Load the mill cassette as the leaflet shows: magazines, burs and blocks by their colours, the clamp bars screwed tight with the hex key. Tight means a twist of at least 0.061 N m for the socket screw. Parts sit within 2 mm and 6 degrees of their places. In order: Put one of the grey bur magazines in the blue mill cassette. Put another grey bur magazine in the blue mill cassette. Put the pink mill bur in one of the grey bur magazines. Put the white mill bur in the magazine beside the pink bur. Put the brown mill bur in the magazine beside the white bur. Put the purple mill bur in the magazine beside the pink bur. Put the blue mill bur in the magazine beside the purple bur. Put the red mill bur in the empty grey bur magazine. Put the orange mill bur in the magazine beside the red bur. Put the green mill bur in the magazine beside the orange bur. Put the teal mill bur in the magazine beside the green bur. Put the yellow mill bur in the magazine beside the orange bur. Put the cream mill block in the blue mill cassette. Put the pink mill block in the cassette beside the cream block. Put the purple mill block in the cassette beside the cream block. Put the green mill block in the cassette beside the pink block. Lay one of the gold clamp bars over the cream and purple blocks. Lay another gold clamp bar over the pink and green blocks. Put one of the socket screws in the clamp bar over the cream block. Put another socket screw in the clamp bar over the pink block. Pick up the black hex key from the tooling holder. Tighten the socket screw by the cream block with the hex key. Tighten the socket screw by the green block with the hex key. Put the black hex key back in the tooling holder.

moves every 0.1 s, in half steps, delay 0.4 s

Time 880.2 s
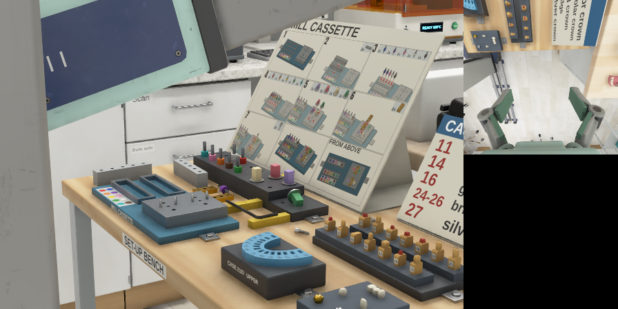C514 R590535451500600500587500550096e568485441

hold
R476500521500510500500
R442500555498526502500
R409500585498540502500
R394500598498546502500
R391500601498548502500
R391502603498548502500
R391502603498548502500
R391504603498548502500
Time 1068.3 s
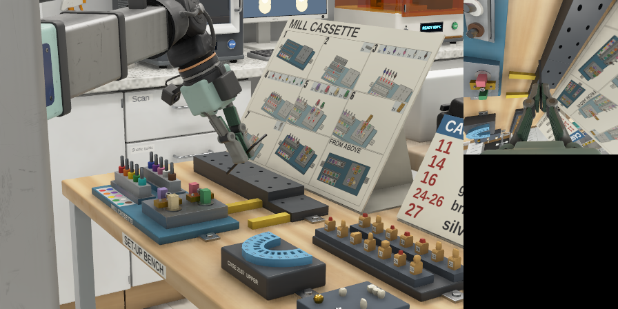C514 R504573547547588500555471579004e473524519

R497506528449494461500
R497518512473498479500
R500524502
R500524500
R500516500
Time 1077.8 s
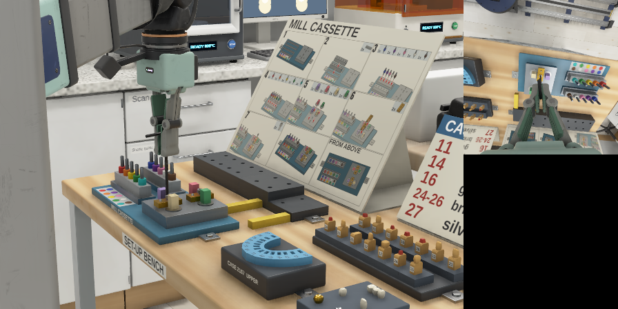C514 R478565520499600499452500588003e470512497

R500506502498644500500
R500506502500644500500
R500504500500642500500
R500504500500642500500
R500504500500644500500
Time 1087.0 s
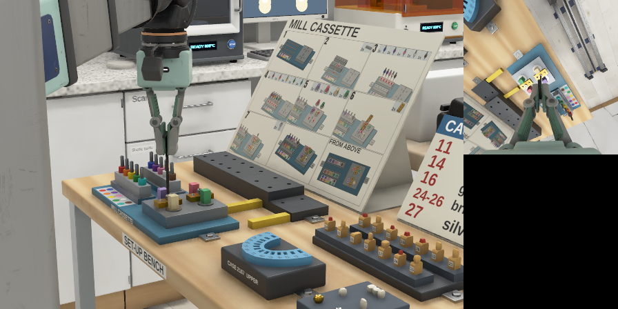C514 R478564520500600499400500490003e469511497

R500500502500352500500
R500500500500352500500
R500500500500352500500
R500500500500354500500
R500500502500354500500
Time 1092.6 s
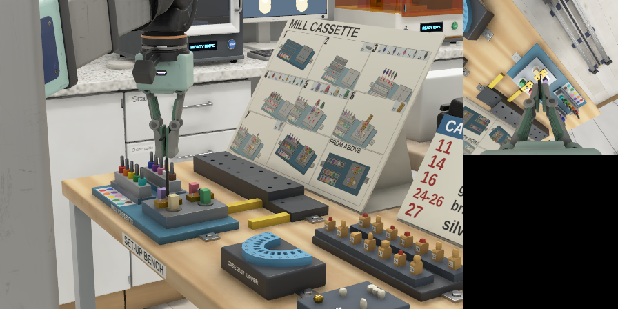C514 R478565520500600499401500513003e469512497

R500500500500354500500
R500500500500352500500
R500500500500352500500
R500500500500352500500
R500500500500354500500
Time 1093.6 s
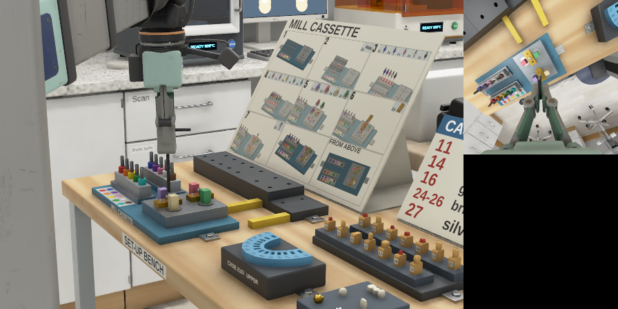C514 R478564520501600500524500403003e469511496

R500502500500352500500
R498502500500354500500
R498500500500354500500
R498500500500354500500
R500500498500352500500
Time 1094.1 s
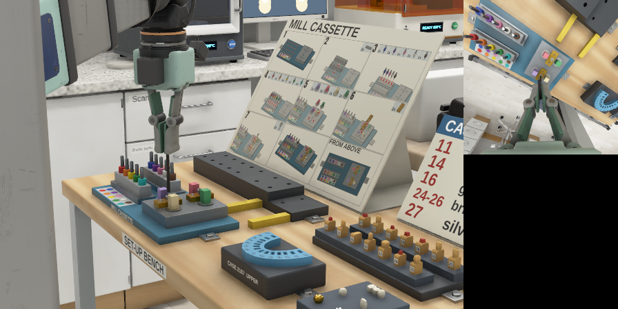C514 R478564520500600501597500477003e469511496

R500500498500352500500
R500500500500352500500
R500500500500352500500
R500500500500352500500
R500502498500360500500
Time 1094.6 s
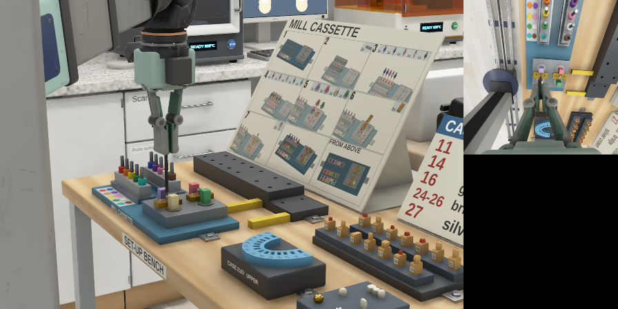C514 R478564520499600501566500575003e470511496

R500508498500402500500
R500514500500456500500
R500512500500532500500
R500506500500592500500
R500506500500632500500
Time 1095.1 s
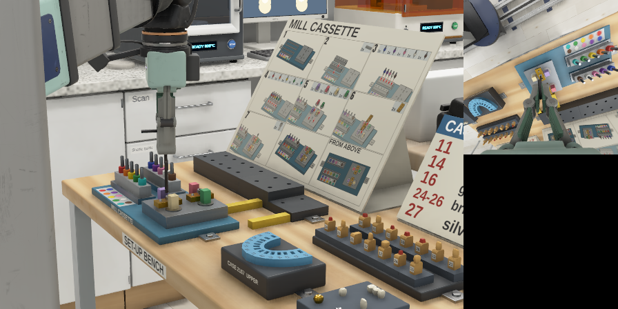C514 R478564520499600499466500594003e470511497

R500506500500648500500
R500504502500652500500
R500504502500654500500
R500504502500654500500
R500504500500654500500
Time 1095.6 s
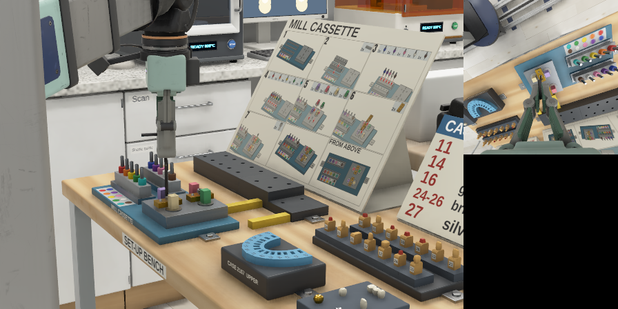C514 R478566520499600500506500600003e470512497

R500504500500654500500
R500504500500654500500
R500504500500654500500
R500504500500654502500
R500504500500654502500
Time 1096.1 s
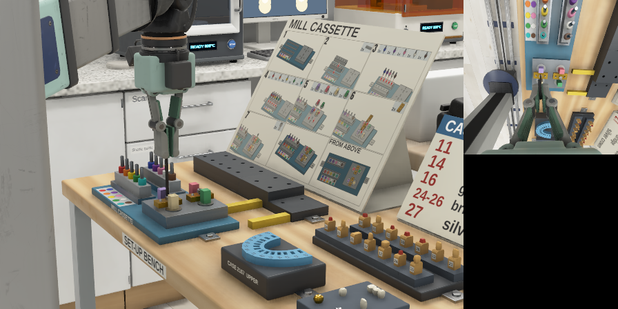C514 R478566520500600501593500538003e469512496

R500504500500652502500
R500504500500652500500
R500504500500654500500
R500504500500654500500
R500504500500654502500
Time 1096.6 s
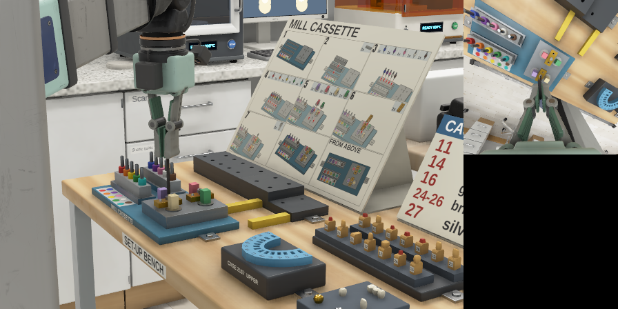C514 R478566520501600501574500433003e469512496

R500504500500654500500
R500504500500654500500
R500504500500654500500
R500504500500654500500
R500504500500654500500
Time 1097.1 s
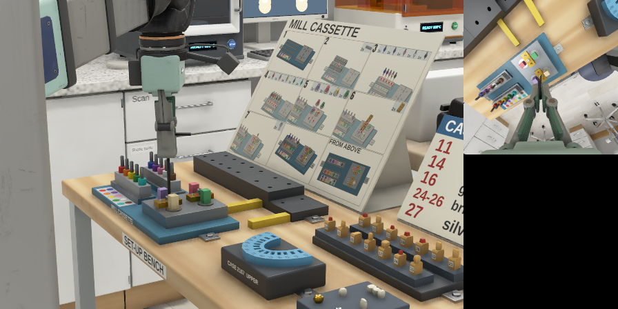C514 R478566520501600500472500404003e469512497

R500504500500644500500
R500504500500604500500
hold
hold
hold
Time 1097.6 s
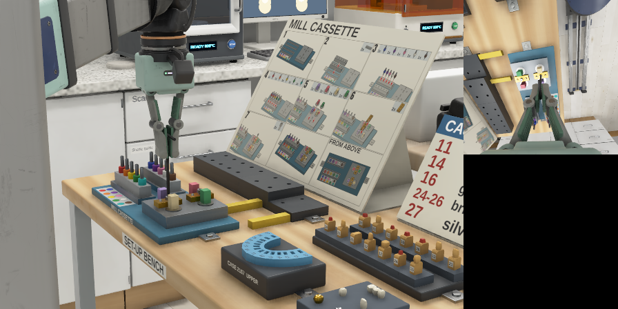C514 R478566520500600498401500483003e469512497

hold
R500496500500486500500
R500490500500466500500
R500488500500426500500
R500492500500390500500
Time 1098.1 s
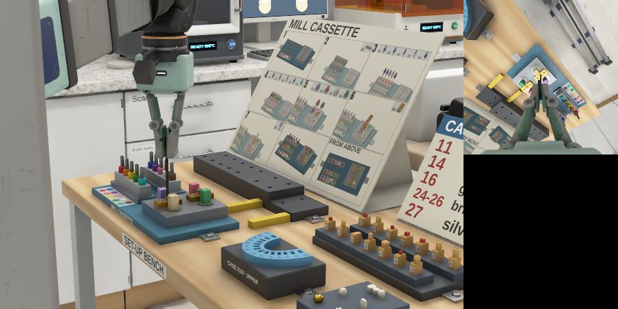C514 R478566520500600499401500517003e469512497

R500498500500366500500
R500500500500356500500
R500500500500354500500
R500500502500354500500
R500500502500354500500
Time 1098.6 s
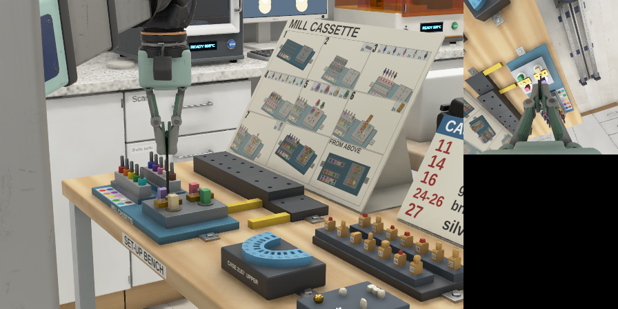C514 R478564520500600499404500471003e469511497

R500500502500352500500
R500500500500352500500
R500500500500352500500
R500500500500354500500
R500500500500354500500
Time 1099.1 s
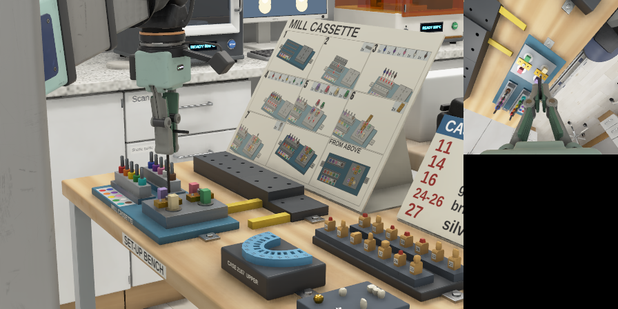C514 R478564520501600500480500402003e468511497

R500500500500354500500
R500500500500352500500
R500500500500352500500
R498500500500352500500
R498502500500352500500
